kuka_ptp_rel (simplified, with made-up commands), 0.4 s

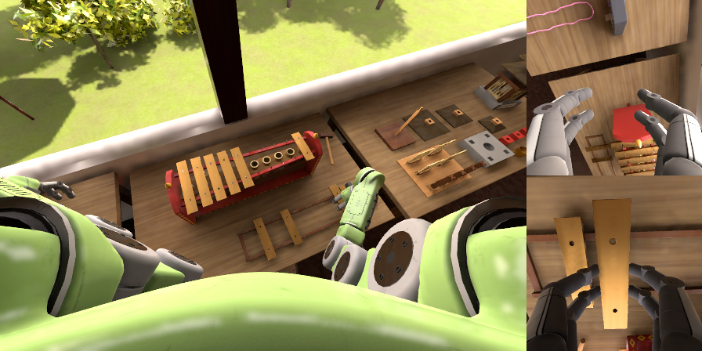R joints 31 -1 8 81 146 107 3, 390 -382 60, 0 0 -100, -37 93 0, 37, tips 18 -26 146, 18 26 146, -18 26 146, -18 -26 146. L joints 66 -6 86 38 105 164 -132, 260 599 387, 0 0 -100, 99 15 0, 64, tips 18 40 147, 18 -39 146, -18 -39 146, -18 40 146. Torso joints 820. Base. Head 0 63. Camera 96 0 927, 45 0 -89, 0 -100 0

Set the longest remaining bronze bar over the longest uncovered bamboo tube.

R: PTP_REL {A1 -9.42, A2 -7.33, A3 7.02, A4 10.78, A5 -8.52, A6 15.57, A7 0.92}
R: GRIP(21.4)
L: PTP_REL {A1 -0.06, A2 -0.10, A3 0.13, A4 0.00, A5 -0.06, A6 0.04, A7 0.02}
L: GRIP(64.1)
